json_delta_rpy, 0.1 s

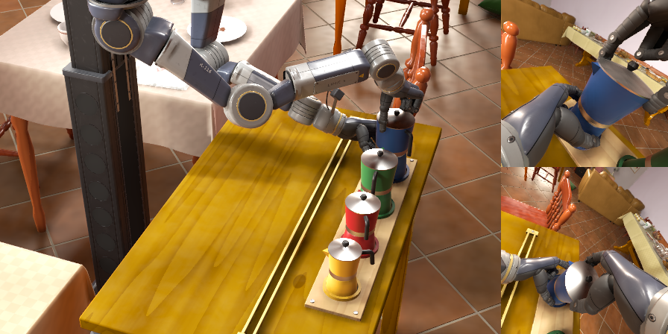R 587 138 163, 0 0 -100, 40 92 0, 81, tips 15 2 124, 24 98 125, 6 98 126, -10 43 56, -22 41 51. L 582 148 51, 75 -46 -48, -52 -85 0, 81, tips 15 2 124, 24 -94 126, 7 -94 125, -10 -40 66, -22 -40 59. Base. Camera 827 -1453 1159, -29 76 -59, 93 36 0

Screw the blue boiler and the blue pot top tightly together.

{"right": {"position": {"x": 0.5, "y": -0.9, "z": 0.0}, "rotation": {"roll": 0.1, "pitch": -0.1, "yaw": 6.5}, "grip": 0.69}, "left": {"grip": 0.80, "middle": {"middle_x": 0.0, "middle_y": 1.0, "middle_z": 0.0}}}
